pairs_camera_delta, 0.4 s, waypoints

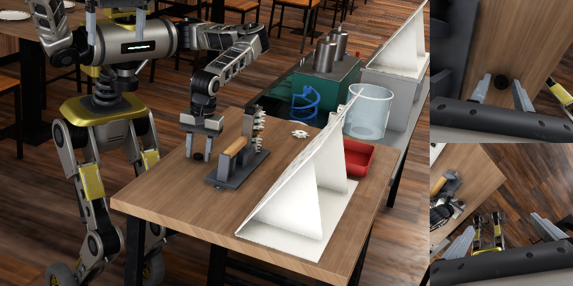R -224 -241 1351, -10 90 42, -80 18 -58, 110. L -45 32 1639, -10 90 42, -95 -21 23, 42. Base. Camera 741, 10 -90 -42

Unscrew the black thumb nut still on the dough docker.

R: position x=+0 y=+0 z=+0 | L: position x=+2 y=-15 z=-7 rotation rx=-0.1 ry=+1.3 rz=+0.6 grip=-1 | base forward=+0 left=+0 turn_left=+0.0
